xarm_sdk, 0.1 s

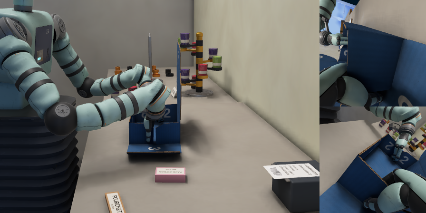R 470 -127 20, -11 0 -99, 0 100 0, 0, tips 13 36 104, 18 45 105, 7 46 105. L 500 122 18, 51 0 -86, -1 100 -1, 0, tips 13 -35 104, 18 -44 105, 6 -44 104. Base. Camera 561 -1439 464, -4 97 -25, 100 4 -2
right.set_servo_cartesian([470.3, -127.0, 20.0, 179.8, -6.2, -179.8])
right.set_gripper_position(0)
right.move_thumb(13.1, 36.4, 104.1)
right.move_index(18.3, 45.0, 105.4)
right.move_middle(7.2, 46.2, 105.4)
left.set_servo_cartesian([500.2, 122.0, 17.6, -179.6, 30.8, -179.0])
left.set_gripper_position(0)
left.move_thumb(12.9, -34.8, 104.0)
left.move_index(17.8, -43.9, 105.4)
left.move_middle(6.1, -44.2, 104.0)
base.move(0.0, 0.0, 0.0)

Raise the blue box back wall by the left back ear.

right.set_servo_cartesian([470.5, -127.4, 17.0, 179.9, -6.0, -179.8])
right.move_thumb(18.1, 69.3, 83.1)
right.move_index(15.8, 22.9, 92.7)
right.move_middle(4.1, 31.6, 96.9)
left.set_servo_cartesian([500.0, 122.9, 13.3, -180.0, 34.6, -179.2])
left.set_gripper_position(6)
left.move_thumb(20.0, -66.9, 84.0)
left.move_index(15.4, -21.4, 92.5)
left.move_middle(4.1, -34.2, 98.9)
base.move(0.0, -0.1, 0.0)
